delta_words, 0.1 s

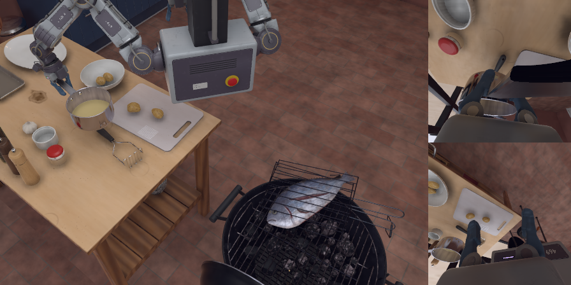R -141 805 1342, 0 100 0, 97 0 24, 72. L -564 948 1069, 21 97 -15, 58 0 81, 17. Base. Camera 1908, 0 76 65, 100 0 0

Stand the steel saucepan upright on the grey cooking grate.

R near 1 L up 2 near 1 tipnear 1 tipright 2 close 17 B470475508
